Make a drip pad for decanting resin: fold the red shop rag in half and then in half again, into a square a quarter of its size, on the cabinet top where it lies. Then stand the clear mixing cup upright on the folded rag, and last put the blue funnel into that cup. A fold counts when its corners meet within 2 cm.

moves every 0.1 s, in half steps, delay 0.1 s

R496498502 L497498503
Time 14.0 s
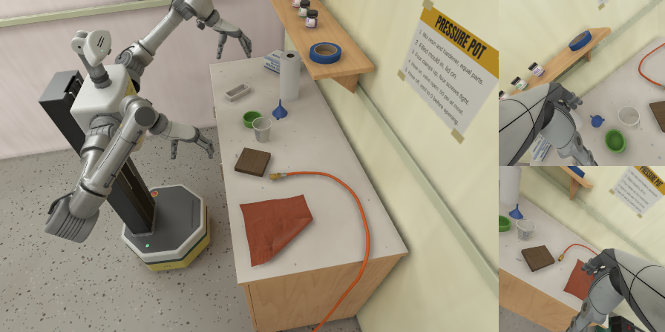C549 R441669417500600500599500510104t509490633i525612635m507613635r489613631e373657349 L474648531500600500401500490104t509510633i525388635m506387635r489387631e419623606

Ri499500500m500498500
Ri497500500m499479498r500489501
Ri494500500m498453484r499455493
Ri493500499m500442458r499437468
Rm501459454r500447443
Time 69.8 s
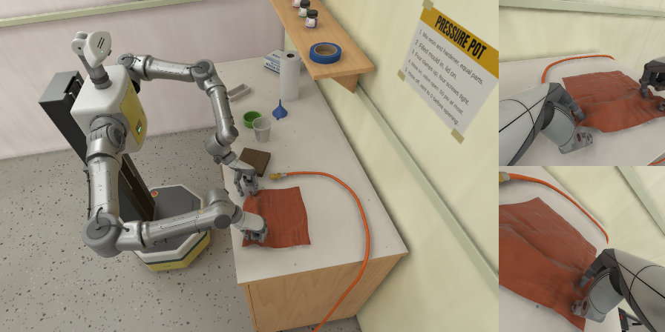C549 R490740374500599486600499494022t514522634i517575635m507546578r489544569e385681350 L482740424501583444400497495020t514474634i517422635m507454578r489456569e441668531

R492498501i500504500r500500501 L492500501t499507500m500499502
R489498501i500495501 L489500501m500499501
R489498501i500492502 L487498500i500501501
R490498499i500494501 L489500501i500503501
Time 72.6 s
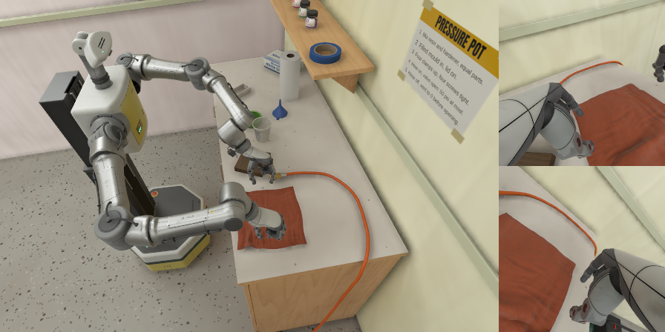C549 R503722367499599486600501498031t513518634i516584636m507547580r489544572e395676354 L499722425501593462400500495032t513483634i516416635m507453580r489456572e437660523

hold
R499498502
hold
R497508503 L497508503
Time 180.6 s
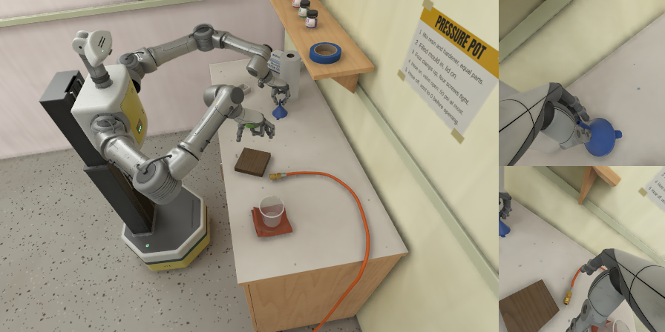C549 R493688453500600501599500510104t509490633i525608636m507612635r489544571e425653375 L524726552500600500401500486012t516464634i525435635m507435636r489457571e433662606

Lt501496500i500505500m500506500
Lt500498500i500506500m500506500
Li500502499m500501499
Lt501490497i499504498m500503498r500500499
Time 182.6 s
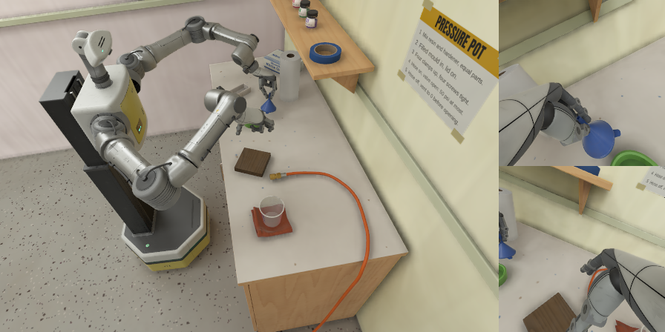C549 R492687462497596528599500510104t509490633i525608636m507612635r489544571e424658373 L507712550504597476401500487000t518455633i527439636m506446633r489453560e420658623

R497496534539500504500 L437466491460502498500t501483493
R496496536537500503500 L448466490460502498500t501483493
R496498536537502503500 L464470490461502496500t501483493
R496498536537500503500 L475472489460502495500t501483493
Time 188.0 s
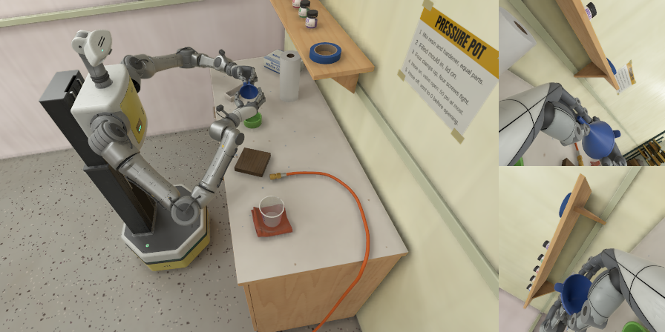C549 R488682515502490599600500498075t511505634i526595635m507597635r489544571e425728398 L487682534510500400400500490000t518455633i527439636m506446633r489453560e396705638

Rt501512500i499499500m500495500r500500497 Lt501483493
Rt501510500i499497500 Lt501483493
Rt500509500i499495500m500494499r500500497 Lt501483493
Rt500509500r500500497 Lt501483493
Rt500509500r500500497 Lt501483493
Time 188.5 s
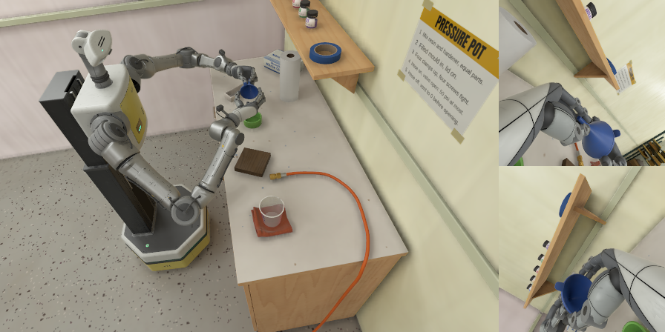C549 R487682515502490599600500498073t512508634i525597635m507597635r489544568e425728398 L487682534510500400400500490000t518455633i527439636m506447633r489453560e396705638

Rt500509500m500495500r500500497 Lt501483493m500504498
Lt500490496i497507497m500499499r500501502
Rt500509500r500501497 Lt499504500i499497499m500490502r500503507
Rt500509500r500501497 Lt498513501i500491499m500483502r500501508
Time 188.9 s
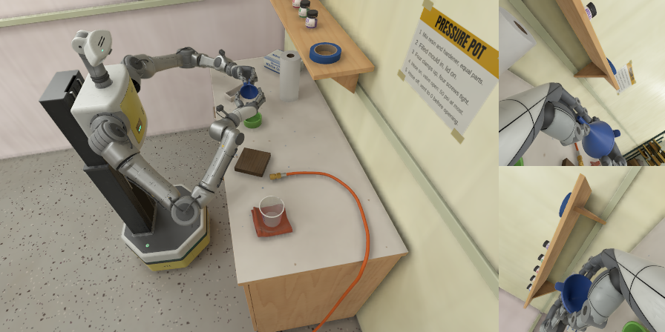C549 R487682515502490599600500498072t512508634i525596635m507597635r489544564e425728398 L487682534510500400400500490000t518455633i527437636m506445633r489454562e396705638

Rt500509500 Lt497515501i500491499m501484502r500501506
Rt500509500r500501498 Lm501486502r500501505
Rt500509500i500496501 Lt499505500i499498500m500496501
Rt500509500r500502499 Lt500501500m500500501
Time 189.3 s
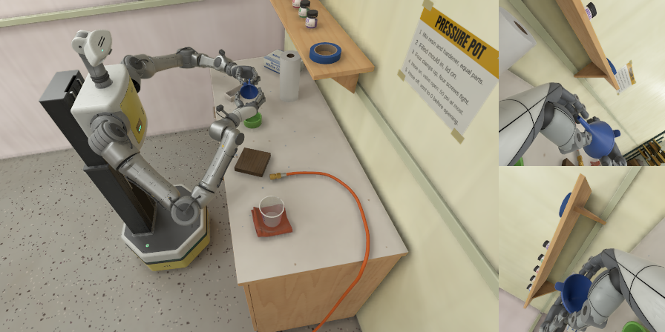C549 R487682515502490599600500498073t512508634i525596635m507597635r489545561e425728398 L487682534510500400400500490026t515470634i527428635m507427635r489456570e396705638

Rt500509500 Lm500502500
Rt500509500i500496500
Rt500509500
Rt500509500
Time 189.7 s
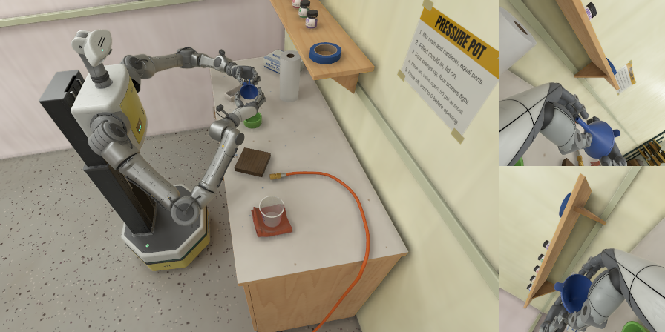C549 R487682515502490599600500498072t512508634i526596636m507597635r489547560e425728398 L487682534510500400400500490026t515470634i526428635m507428635r489457571e396705638

Rt500509500
Rt500509500
Rt500509500
Rt500509500 L497498497
Rt500509500
Rt500509500 L497496497
Rt500509500
Rt500509500 L497498497
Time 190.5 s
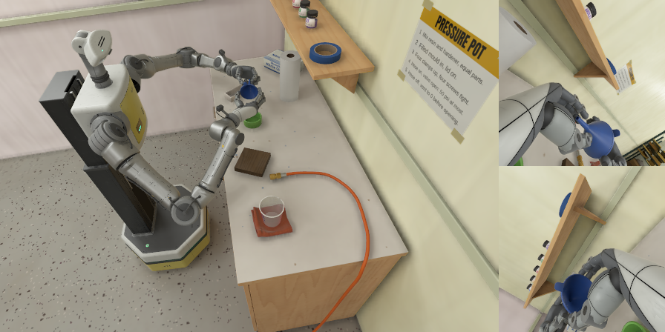C549 R487682515502490599600500498072t512508634i526596636m507597635r489547560e425728398 L487682534510500400400500490026t515470634i526428635m507428635r489457571e396705638

Rt500509500
Rt500509500 L497498510
Rt500509500 L494498532
Rt500509500 L492498556
R497498500t500509500 L488496576503500500500
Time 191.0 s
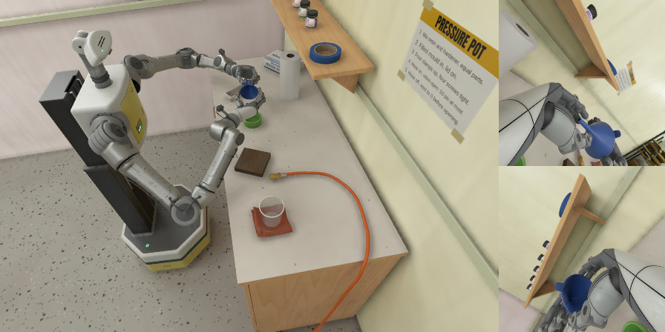C549 R488682515502490599600500498072t512508634i526596636m507597635r489547560e425728398 L487682537510500401401500490026t515470634i526428635m507428635r489457571e394707638

R498498490497500500500t500509500 L487490581513500500500
R502498473490502502500t500509500 L486478569524500502500
R504496449480502502500t500509500 L484470550534500503500e479408543
R508494426472502502500t500509500 L485468537537500503500e487392537
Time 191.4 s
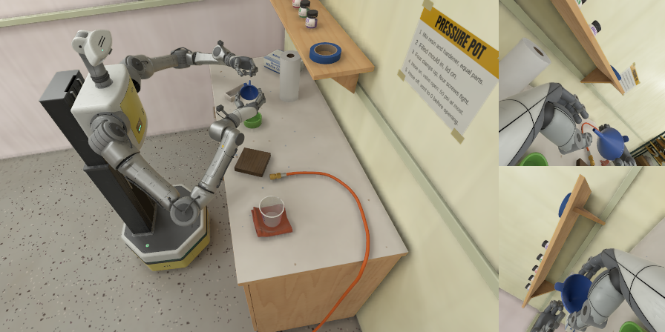C549 R488683513502493600600501498072t512508634i526596636m507597635r489547560e425726395 L484681552510509401401500490026t515470634i526429635m507428635r489457571e385705643

R511494410466502503500t500509500 L485468530539502504500
R512494405463502503500t500509500 L485468530540500505500
R512494405462500502500t499509500 L487470531541500504500
R511494407462500502500t499509500 L487470531540500502500
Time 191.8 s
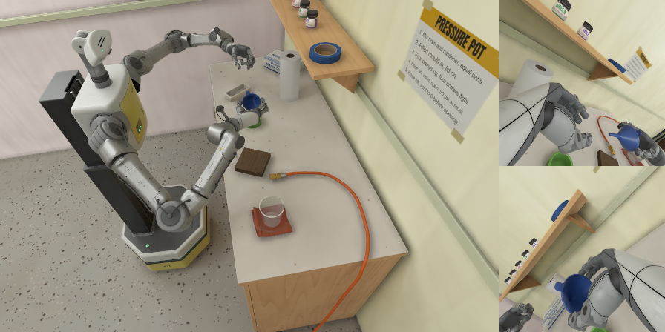C549 R490683496504516599600503495072t512508634i526596636m507597635r489547560e422704377 L482676560509536407401500490026t515470634i526429635m507428635r489457571e382683650

R513496407463502503500t499509500 L485470530539500504500
R512496408463502503500t500509500 L487470528539500504500
R512496408461502503500t500509500 L488474524536500504500
R511496410461502503500t500509500 L490480518527500502500
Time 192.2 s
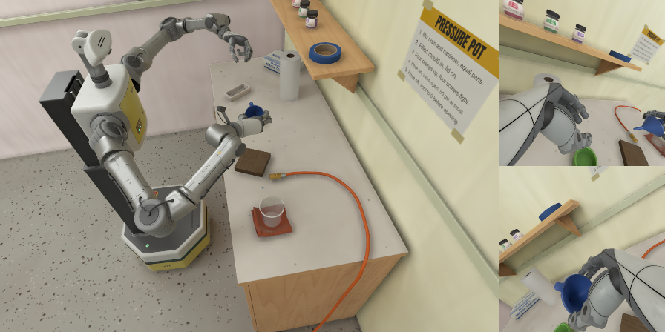C549 R493684476505541591600503494073t512508634i526596636m507597635r489547560e415687365 L479671567508560421401500490026t515470634i526429635m507428635r489457571e381668651

R514496409463502503500t499509500 L492488512517500501500
R512498411463502503500t499509500
R512498411461502503500t499509500
R512496411461502503500t499509500
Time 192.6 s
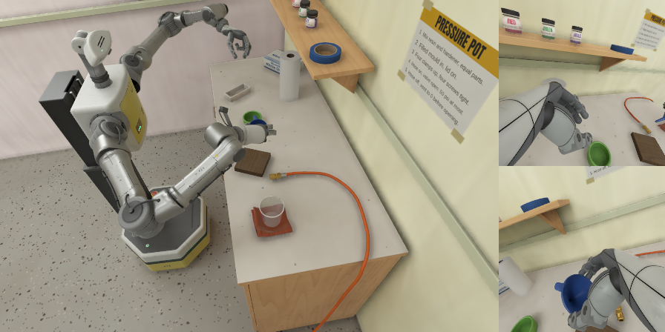C549 R496684456504564576600504491073t512508634i526596636m507597635r489547560e409676361 L478669570507571430401500490026t515470634i526429635m507428635r489457571e381662650

R512498411461504503500t499509500
R512498411462504502500t499509500
R512498411462502502500t499509500
R512498411462502505500t499509500
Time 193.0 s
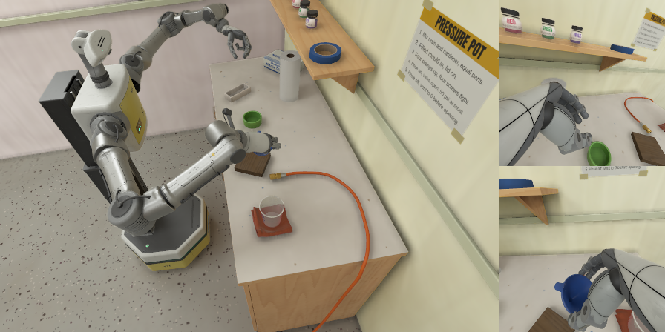C549 R499685437504583556599503488073t512508634i526596636m507597635r489547560e406667359 L478669570507571430401500490026t515470634i526429635m507428635r489457571e381662650

R514500412462502505500t499509500
R513500414461502503500t499509500
R513500414462504502500t499509500
R513500414462504502500t499509500
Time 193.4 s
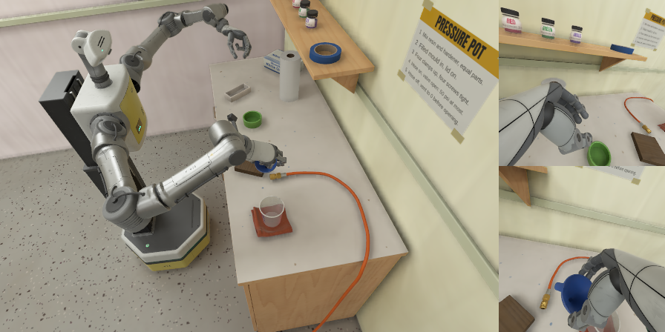C549 R502686417502595531599503486073t512508634i526596636m507597635r489547560e405662359 L478669570507571430401500490026t515470634i526429635m507428635r489457571e381662650

R512504418463502503500t499509500
R511506428466502503500t499509500
R508514447476502501500t499509500
R502526473486500498500t499509500
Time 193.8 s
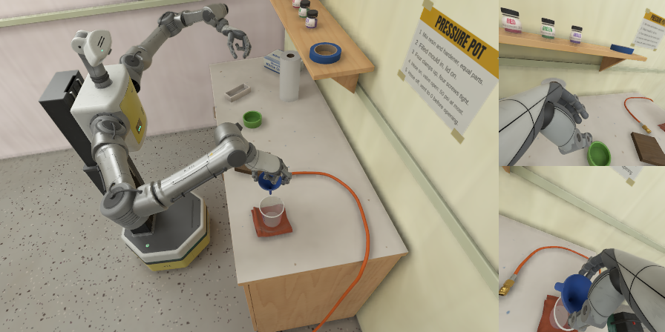C549 R505687398500600507599501484073t512508634i526596636m507597635r489547560e405659360 L478669570507571430401500490026t515470634i526429635m507428635r489457571e381662650

R499526492493500499500t499509500
R498514499t499509500
Rt499509500
Rt499509500
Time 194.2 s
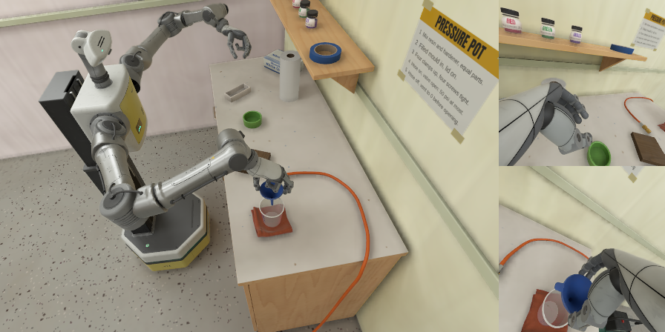C549 R506691394500600500599500484073t512508634i526596636m507597635r489547560e405660359 L478669570507571430401500490026t515470634i526429635m507428635r489457571e381662650

Rt499509500
Rt499509500
Rt499509500
Rt499509500
R497496503t499509500 L497498503
Rt499509500
Rt499509500
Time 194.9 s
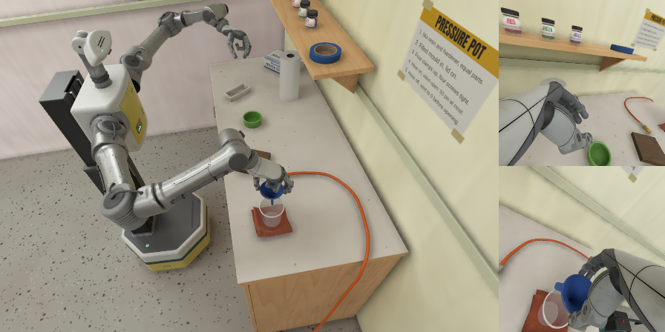C549 R506691395500600500599500484073t512508634i526596636m507597635r489547560e405660359 L478669570507571430401500490026t515470634i526429635m507428635r489457571e381662650

Rt499509500
R497502500t499509500
R496520499t499509500
R496540499t499509500
R497556497t499509500
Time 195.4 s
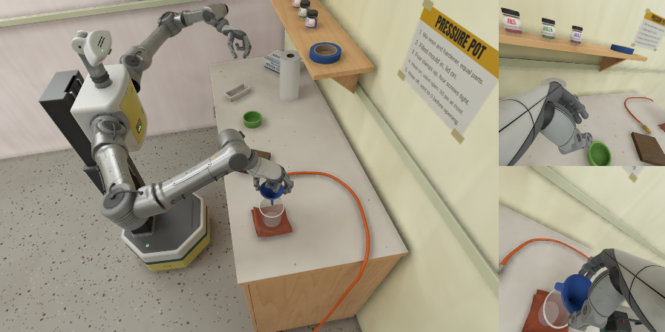C549 R506693395500600500599500484073t512508634i526596636m507597635r489547560e405660359 L478669570507571430401500490026t515470634i526429635m507428635r489457571e381662650

R498564499t499509500
R497558500t499509500
R496544502t499509500
R497532500t499509500
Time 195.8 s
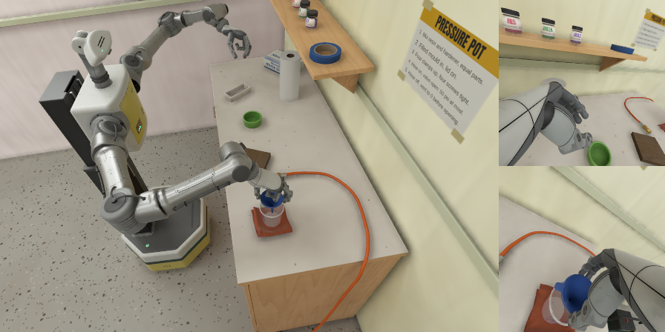C549 R506705394500600500599500484073t512508634i526596636m507597635r489547560e403664358 L478669570507571430401500490026t515470634i526429635m507428635r489457571e381662650

R497530500t499509500
R497528500t499509500
R496526502t499509500
R497516500t499509500
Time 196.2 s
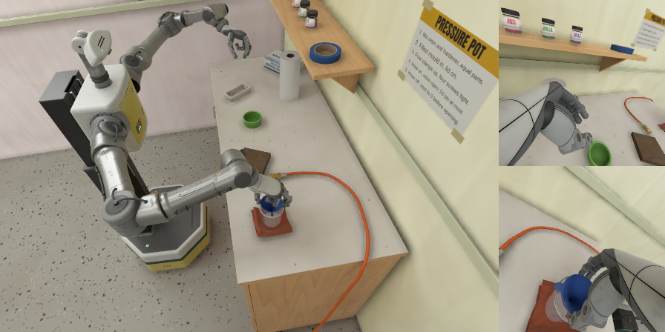C549 R506712394500600500599500484073t512508634i526596636m507597635r489547560e403666358 L478669570507571430401500490026t515470634i526429635m507428635r489457571e381662650

R497504500t499509500
Rt499509500
Rt499509500
Rt500507500i499497500m500496500
Rt500502500i500499500m500499500
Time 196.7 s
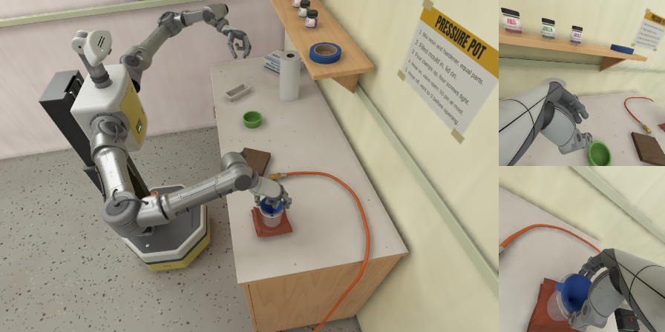C549 R506715394500600500599500484073t512508634i526596636m507597635r489547560e403667358 L478669570507571430401500490026t515470634i526429635m507428635r489457571e381662650

Rt500499500i500501500m500501500
hold
Rt500499500i500501500m500501500
Ri500501500m500501500
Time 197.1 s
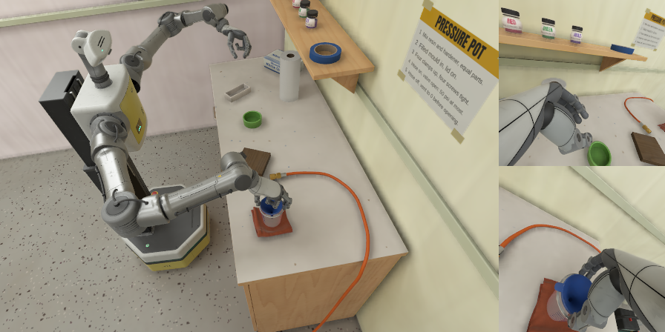C549 R506715394500600500599500484075t511506634i526597636m507598635r489547560e403667358 L478669570507571430401500490026t515470634i526429635m507428635r489457571e381662650

Rt500497500i500503500m500503500
Rt499493500i500506500m500506500r500499503
Rt498490500i500509500m500509500r500497506
Rr500497507
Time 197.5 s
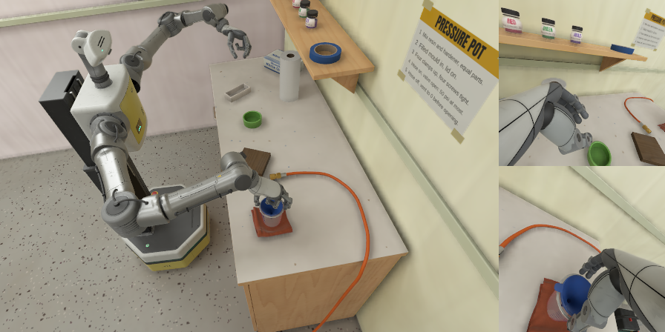C549 R506715394500600500599500484086t510501634i526602636m507603635r489546562e403667358 L478669570507571430401500490026t515470634i526429635m507428635r489457571e381662650

Rm500503500r500498507
hold
Rr500500503
hold
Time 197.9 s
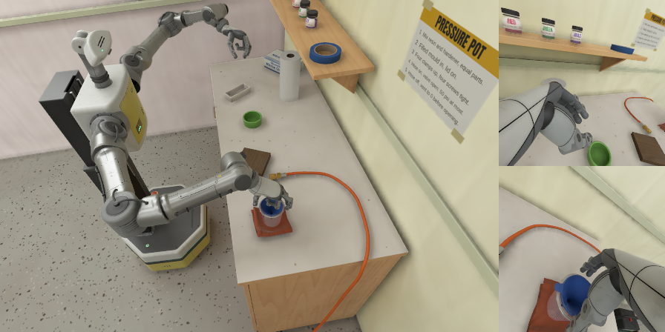C549 R506715394500600500599500484097t509495634i526607636m507608635r489543570e403667358 L478669570507571430401500490026t515470634i526429635m507428635r489457571e381662650

Rr500500501
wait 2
R496478502
R495458503
R488440505
R478434508
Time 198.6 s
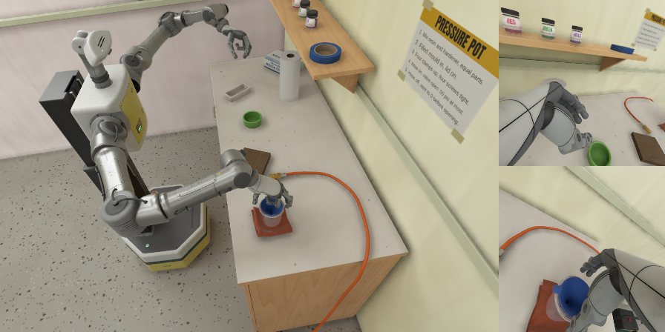C549 R505711395500600500599500484097t509495634i526607636m507608635r489543571e403665358 L478669570507571430401500490026t515470634i526429635m507428635r489457571e381662650

R460432513
R439434519
R425434523
R424440525
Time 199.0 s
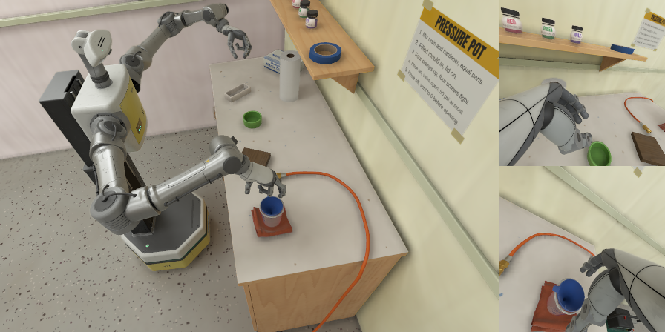C549 R498697397501600500599499484097t509495634i526607636m507608635r489543571e398658356 L478669570507571430401500490026t515470634i526429635m507428635r489457571e381662650

R438454521
R456468515
R478484508
hold
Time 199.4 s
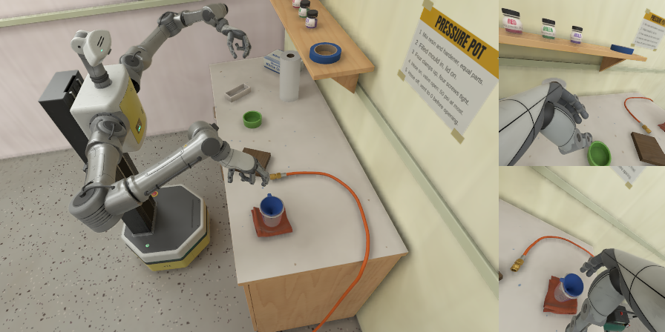C549 R485688402501600500599499484097t509495634i526607636m507608635r489543571e390652355 L478669570507571430401500490026t515470634i526429635m507428635r489457571e381663650

hold
hold
hold
hold
